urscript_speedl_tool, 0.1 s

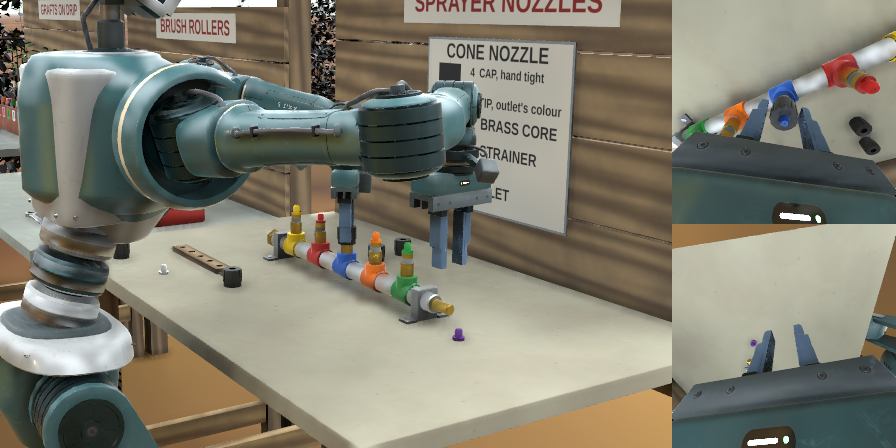R 156 330 1310, 0 100 0, -79 0 -62, 28. L 21 399 1767, 0 100 0, 11 0 99, 43. Base. Camera 499, 0 21 98, 100 0 0

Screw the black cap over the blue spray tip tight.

speedl(in_tool([0.000, 0.000, 0.000, 0.00, 0.00, 0.00]), a=5) # right
rq_move(190) # right
speedl(in_tool([0.000, 0.000, 0.000, 0.03, 0.02, -2.00]), a=5) # left
rq_move(156) # left
set_base([0.000, 0.000, 0.00])
